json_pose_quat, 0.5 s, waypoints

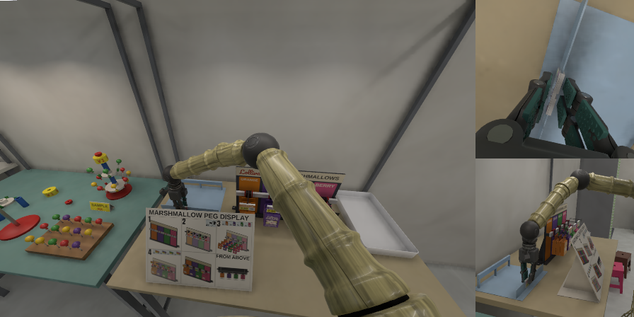R 737 314 49, 0 0 -100, 99 -11 0, 20. Base. Camera 139 0 760, 84 0 -55, 0 -100 0
{"arm": {"position": [0.737, 0.314, 0.049], "rotation": [0.001, -0.745, -0.667, 0.001], "gripper": 0.020}, "base": [0.000, 0.000, 0.000]}

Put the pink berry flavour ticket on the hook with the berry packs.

{"arm": {"position": [0.738, 0.314, 0.053], "rotation": [0.001, -0.748, -0.663, 0.001], "gripper": 0.007}}
